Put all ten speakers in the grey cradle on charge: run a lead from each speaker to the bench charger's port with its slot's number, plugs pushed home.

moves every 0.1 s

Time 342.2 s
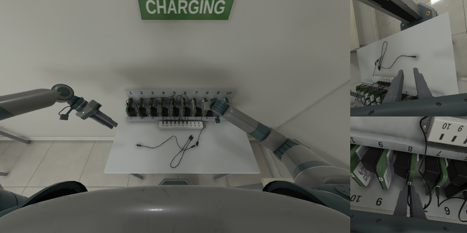C556 R556670393499572569400500499007e619623288 L411649331555582486417555498028e338560271 E500556

R500502500
R500503499
R501505499
R501506499
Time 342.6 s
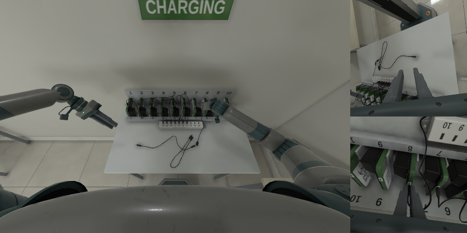C556 R556670393500572570400500499007e619623288 L411649332555582486417555498028e338561271 E500556

R501507499
R501508498
R501510498
R501511499
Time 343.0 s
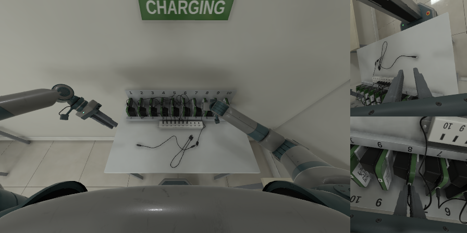C556 R556671394499571571400500499007e619624288 L411649332555582486417555499028e339561272 E500556

hold
R501507499
hold
hold
R501504498
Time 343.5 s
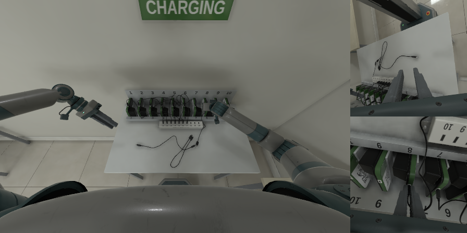C556 R556672394499571571400500499007e619624288 L411649332555582486417555498028e339561272 E500556

R501501497499500500513
hold
hold
hold
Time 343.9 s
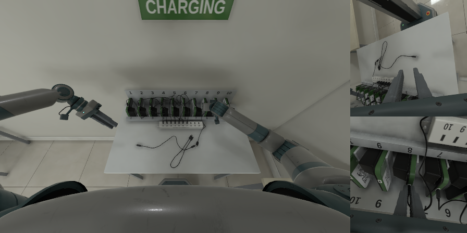C556 R556672393500571571400500499007e619624287 L411649331555582486417555498028e338561271 E500556

hold
hold
R501498499
R501496497
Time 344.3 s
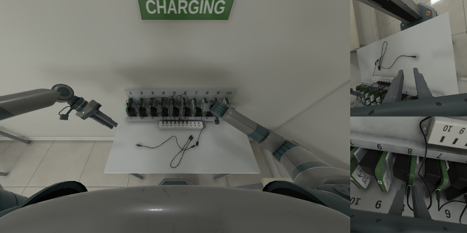C556 R556672393500571570400500499020e619624287 L411649331555582486417555498028e338560271 E500556

R501492493
R501484484
R501475475
R501466466499500501500e517489494
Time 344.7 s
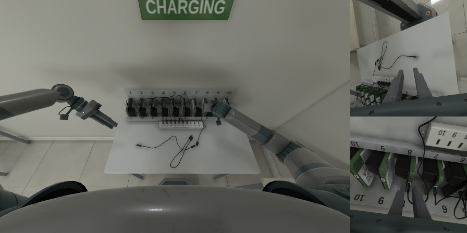C556 R556666387499571570400500499020e621623285 L411649331555582486417555498028e338560271 E500556

R500460459497500501500e518486495
R498460456493500503500e517484499
R496464454488501505504e513484504
R492474454480501509500
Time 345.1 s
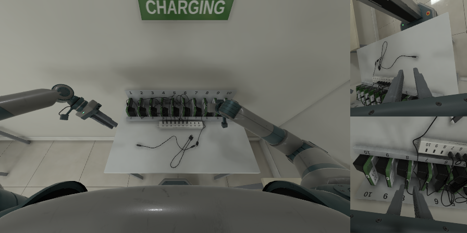C556 R555653372497578563400496500024e628618284 L411649332555582486417555498028e338561271 E500556

R488485454473501511503
R485496454468501512500
R483504453465502512500
R481510453464502512500
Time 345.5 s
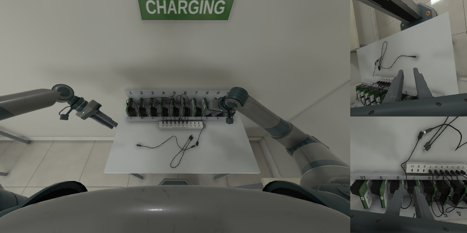C556 R550653356486594531402483506027e628615289 L411649332555582486417555498028e338561271 E500556

R480514454463503511503
R480518456463503510500e483505515
R480520457462503509500e486500516
R481523459462503508500e489495518
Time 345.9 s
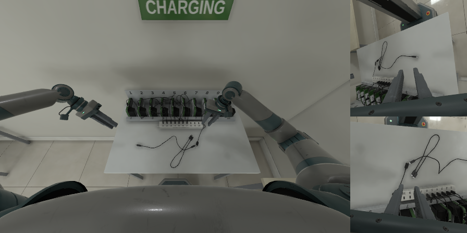C556 R544658343477597495404478517030e623616294 L411649332555582486417555498028e338561271 E500556

R483526461463503507500e487497518
R485531465464502505500e482503516
R487536469467502504500e478506516
R490542477472501503500e475510513
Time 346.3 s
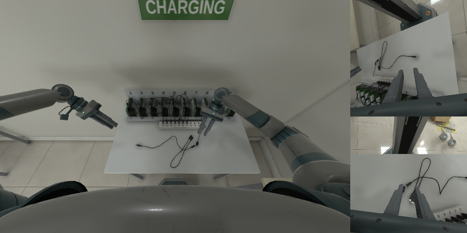C556 R538671330470582451406483529030e617616299 L411649331555582486417555498028e338561271 E500556

R493548484479501502500
R497548490487501501500
R499543494
R501531497
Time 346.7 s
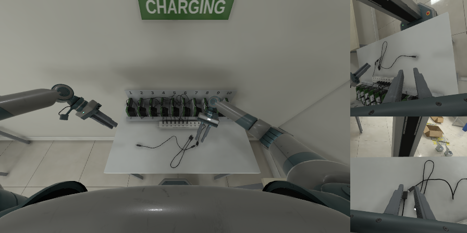C556 R537686326468572439406487533030e609621300 L411649331555582486417555498028e338560270 E500556

R501520499
R501510499501500500500
R501504499
hold
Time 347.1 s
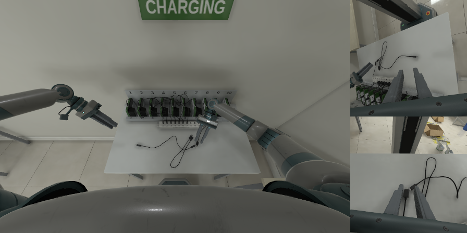C556 R537690326468573439406487533030e607623300 L411649331555582486417555498028e338560271 E500556

hold
R501504499501500504500
R501509500501500507500
R501515499500500509500
R500517500500500509500
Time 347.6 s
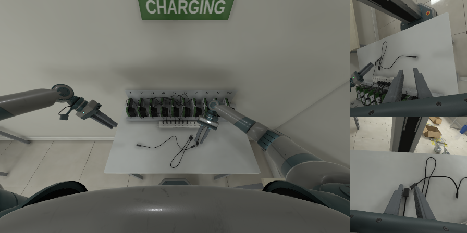C556 R537693327464571439407481532030e607624299 L411649331555582486417555498028e338560271 E500556

R500515499
R500509499501500503500
R501504499
hold
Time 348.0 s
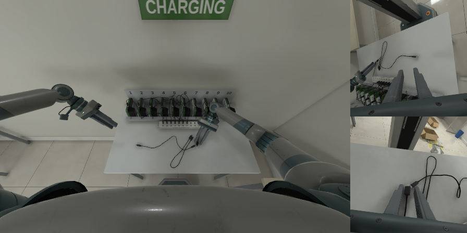C556 R537697326460569439409476532030e606626298 L411649331555582486417555498028e338560271 E500556

hold
R501499499500500500497
R501499499500500500496
R501499499500500500497
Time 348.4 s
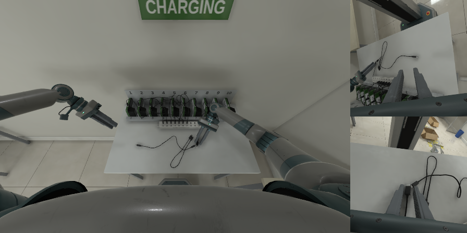C556 R537697326460569439409476532026e606626298 L411649331555582486417555498028e338560271 E500556

hold
R501500499500500500497
hold
R500499499500500500497
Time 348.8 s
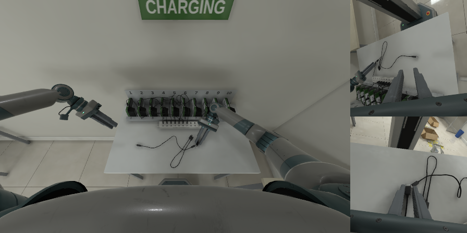C556 R537697326460569439409476532021e606626298 L411649331555582486417555498028e338560271 E500556

hold
R500499500500500500497
hold
R501500499
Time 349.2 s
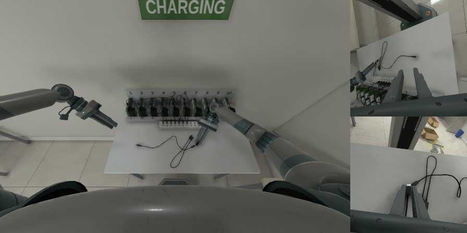C556 R537697327460569439408476532016e606626298 L411649331555582486417555498028e338560271 E500556

R501501499498500495500
R501503499497500490500
R501503499496500487500
R501504499495500487500
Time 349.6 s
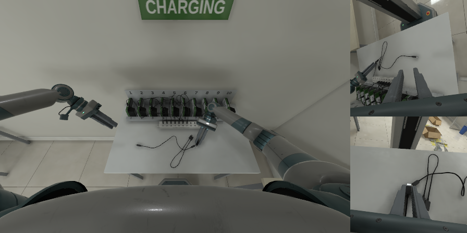C556 R537698327467570437407485533016e603625300 L411649331555582486417555498028e338560271 E500556

R500503499496500488497
R501503499496500489508
R501503499
hold
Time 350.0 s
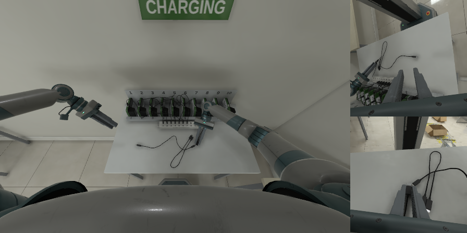C556 R537699327476571433406499533016e598625304 L411649331555582486417555498028e339561271 E500556

hold
hold
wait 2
R502501499501500499490
hold
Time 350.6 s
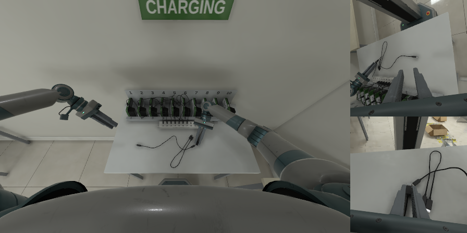C556 R537699327476571433406500534015e598625304 L411649332555582486417555498028e339561271 E500556

hold
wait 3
R501497499
R501490499
R500477500502498503500
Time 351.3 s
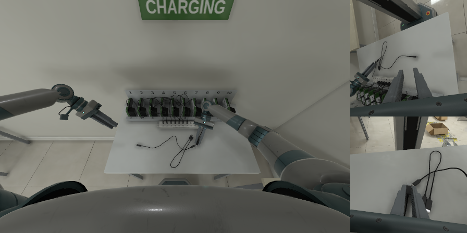C556 R537698327477571434406501534015e599624304 L411649331555582486417555498028e339560271 E500556

R500464501504496507500
R500448503507493512500e524483501
R499435506510490517500e533471506
R498425511513486521500e534466509
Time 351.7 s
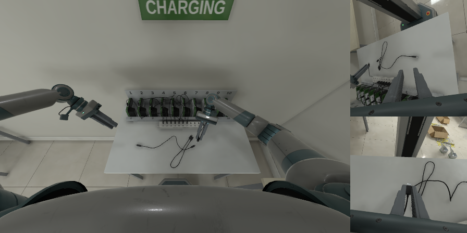C556 R536679329472574439404484524015e607619304 L411649331555582486417555498028e339561271 E500556

R496420516516484524500e528467510
R494419522517483524500
R493420528518483524500
R491423535519482523500
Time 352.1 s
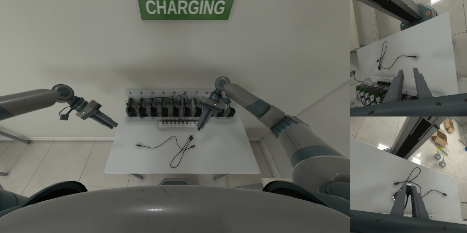C556 R534652337462577448411455498015e615608308 L411649331555582486417555498028e338561271 E500556

R489426541521482523500
R488430548522482522500e496465528
R487435553523482520500e492462531
R485441559524482519500e484464532
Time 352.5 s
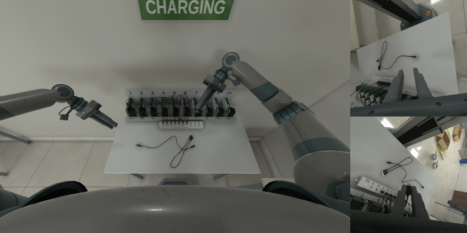C556 R529628354452578459429438466015e615597316 L411649331555582486417555498028e338560271 E500556

R484448563525482518500
R483458567525483517500
R483470568526483516500
R485491561527483515500
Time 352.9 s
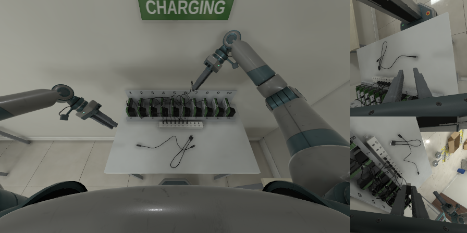C556 R523615377444577470453440435015e605588326 L411649331555582486417555498028e339561270 E500556

R489511548528483514500
R495536526529484513500
R502555505529484512500
R508569485530484511500
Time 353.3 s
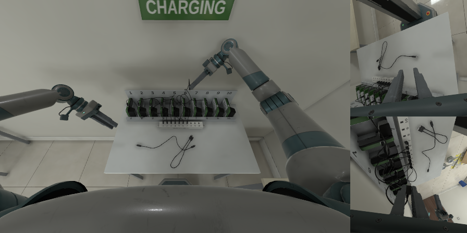C556 R521627386436575483477461411015e602593325 L411649331555582486417555498028e339560270 E500556

R512575471530484510500
R513576463528485508500
R514575460525487507500
R513575462519490505500
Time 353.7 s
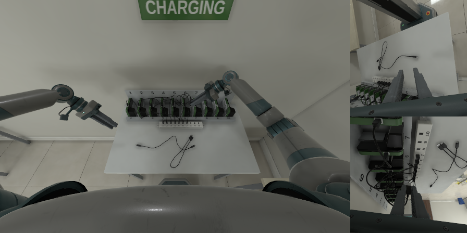C556 R524651376431572494495488401015e613612306 L411649331555582486417555498028e338561270 E500556

R512574466514493503500
R509570474
R507563481504498500500
R504550488
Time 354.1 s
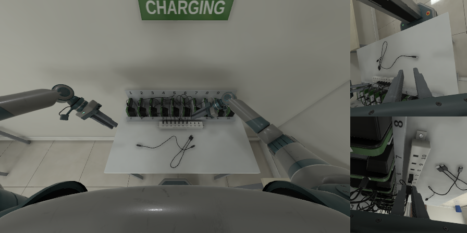C556 R528678366429570499502500400015e615623292 L411649332555582486417555498028e338561271 E500556

R502538493
R501524497
R501515498
hold
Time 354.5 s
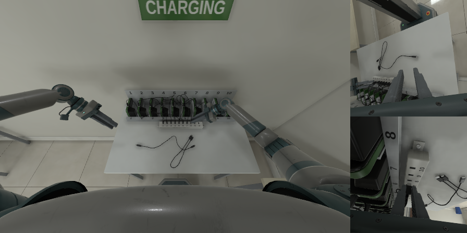C556 R528686365429571499502500400015e613626290 L411649331555582486417555498028e338561271 E500556

hold
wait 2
R500500499
R500502499501501501500
R500505499
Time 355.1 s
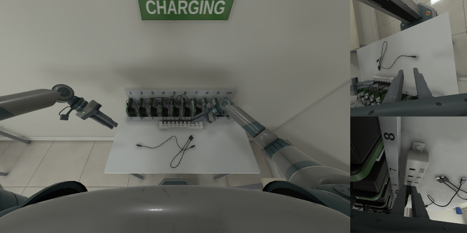C556 R528687365429571500501501400015e613627290 L411649331555582486417555498028e338561271 E500556

R501506499
R501506499
R501506499
R501507499
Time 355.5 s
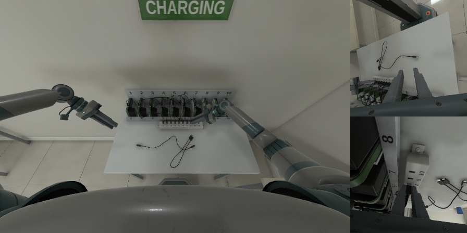C556 R528689365429570500501501400015e612628289 L411649332555582486417555498028e338561271 E500556

R500508499
R500510499
R500511498
R500512498
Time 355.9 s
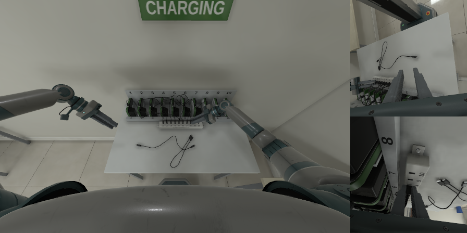C556 R528690366428569500501501400015e611628290 L411649332555582486417555499028e338561272 E500556

hold
R500497499500500499500
hold
hold
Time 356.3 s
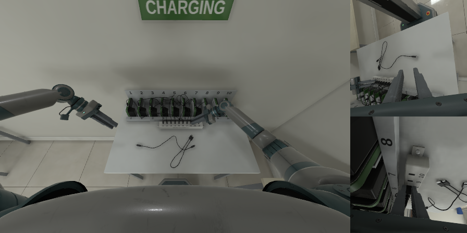C556 R528690365429570500501501400015e612628289 L411649332555582486417555498028e339561271 E500556

hold
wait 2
R500497499
R499498499
R499499499
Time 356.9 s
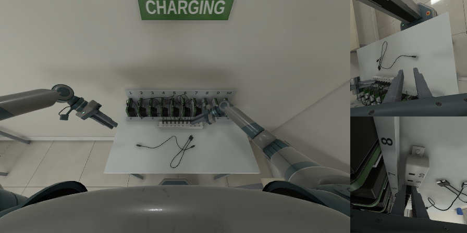C556 R528690365429571500501501400015e612628289 L411649331555582486417555498028e338561270 E500556

R499500499
R499501499
R499503499
R499504499
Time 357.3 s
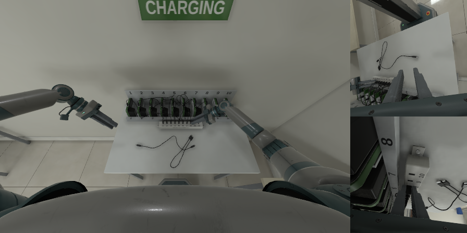C556 R528691365429570500501501400015e611628289 L411649332555582486417555498028e338561271 E500556

R499505499
hold
hold
R500501498
R501498498501500500513
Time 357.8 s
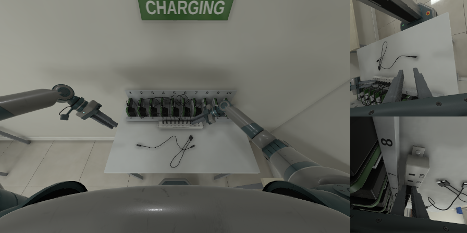C556 R528691366428570500501501400015e611628290 L411649332555582486417555498028e338561271 E500556

R501497498
hold
hold
R502498498
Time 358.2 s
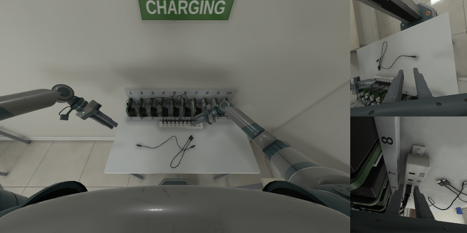C556 R528690365428570500501502400028e612628288 L411649331555582486417555498028e339561271 E500556

R505496499
R509492499
R517484499
R525475498
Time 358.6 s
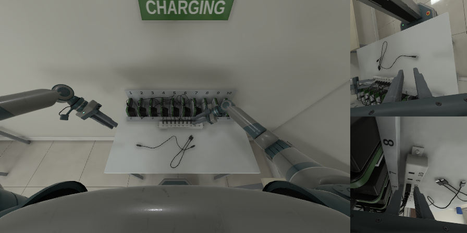C556 R530688365428570501501502400028e614627288 L411649331555582486417555498028e338561271 E500556

R527466496503497500500
R524461493508493500500
R508462489514487500500
R491468485520482500500
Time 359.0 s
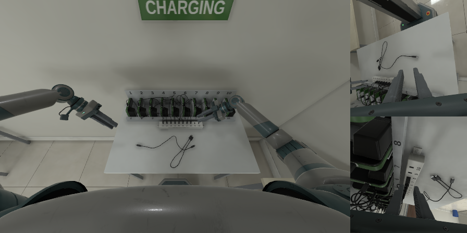C556 R538675364428570501508510401028e623622285 L411649331555582486417555498028e338561271 E500556

R472478481525477499500
R459485479527475499500
R451491478529474498500
R448494479529474498500
